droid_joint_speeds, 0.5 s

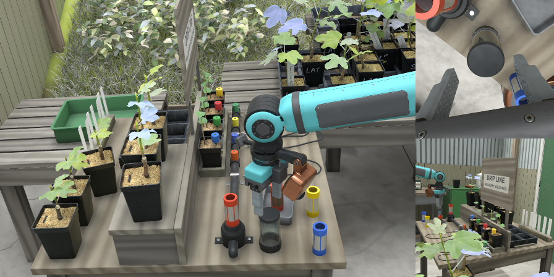R joints -1 -1 103 0 78 -153, 644 11 140, 1 0 -100, -44 -90 0, 67. Camera 513 933 893, 23 -82 -52, -97 -22 -9

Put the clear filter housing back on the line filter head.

[0.00, 0.00, 0.03, 0.00, -0.03, -0.01, 0.39]
